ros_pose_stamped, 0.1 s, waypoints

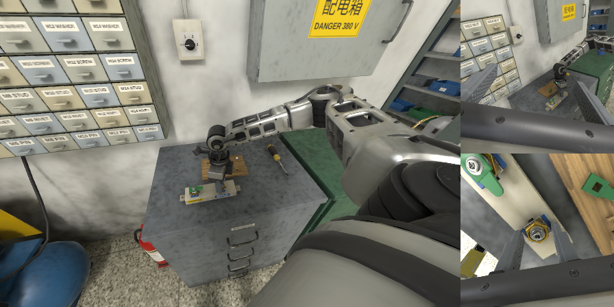R 423 -243 46, 0 0 -100, 66 -75 0, 41. L 331 255 512, 39 -92 -7, -87 -33 -37, 110. Base. Head -37 40. Camera 108 -51 505, 61 -46 -64, -60 -80 0
right_pose: {position: {x: 0.4226, y: -0.2434, z: 0.0459}, orientation: {x: -0.935, y: -0.354, z: 0.000, w: 0.002}}
right_gripper: {position: 0.0405}
left_pose: {position: {x: 0.3305, y: 0.2551, z: 0.5115}, orientation: {x: 0.522, y: -0.513, z: 0.629, w: 0.264}}
left_gripper: {position: 0.1100}
base: {forward: 0.0000, left: 0.0000, turn_left: 0.000}
head: {pan: -0.645, tilt: 0.698}

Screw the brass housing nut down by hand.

right_pose: {position: {x: 0.4223, y: -0.2430, z: 0.0465}, orientation: {x: -0.877, y: -0.481, z: 0.000, w: 0.003}}
left_pose: {position: {x: 0.3307, y: 0.2552, z: 0.5117}, orientation: {x: 0.522, y: -0.512, z: 0.629, w: 0.264}}
base: {forward: -0.0002, left: 0.0000, turn_left: 0.000}
